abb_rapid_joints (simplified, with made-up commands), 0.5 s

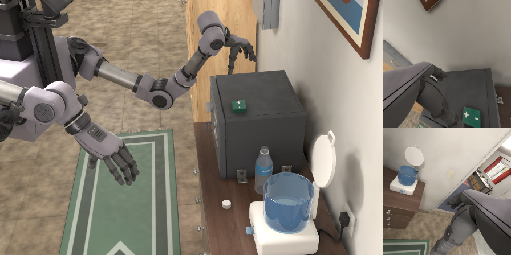R joints -3 146 113 -52 32 -156, 463 -290 516, 0 0 -100, 100 0 0, 96, tips 15 -12 123, 26 105 124, 5 106 125, -16 106 122, -40 102 103. L joints 59 9 86 -29 -113 38, 600 427 463, 12 4 -99, -46 -88 -9, 96, tips 15 12 123, 26 -105 124, 5 -106 125, -16 -106 122, -40 -102 103. Torso joints 644. Base. Camera 993 -1064 1263, -31 76 -57, 94 34 -5
T_ROB_R: MoveAbsJ [-3.4,146.3,113.0,-52.1,32.4,-156.1], v10, fine, tool0;
T_ROB_R: g_MoveTo 96.0;
T_ROB_R: Set_thumb [15.0,-12.0,123.1];
T_ROB_R: Set_index [25.9,105.4,124.4];
T_ROB_R: Set_middle [5.0,106.3,125.3];
T_ROB_R: Set_ring [-16.1,106.2,121.7];
T_ROB_R: Set_little [-39.7,102.0,103.2];
T_ROB_L: MoveAbsJ [59.0,9.1,86.5,-28.6,-113.1,37.9], v10, fine, tool0;
T_ROB_L: g_MoveTo 96.0;
T_ROB_L: Set_thumb [15.0,12.0,123.1];
T_ROB_L: Set_index [25.9,-105.4,124.4];
T_ROB_L: Set_middle [5.0,-106.2,125.3];
T_ROB_L: Set_ring [-16.1,-106.3,121.7];
T_ROB_L: Set_little [-39.7,-102.0,103.2];
Set_torso [644.5];
Set_base [0.0,0.0,0.0];

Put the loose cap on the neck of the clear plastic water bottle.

T_ROB_R: MoveAbsJ [-3.0,146.5,112.7,-51.1,32.9,-157.0], v150, fine, tool0;
T_ROB_L: MoveAbsJ [59.6,9.1,86.1,-28.7,-113.4,37.6], v150, fine, tool0;
Set_torso [593.0];
Set_base [0.1,0.1,0.0];
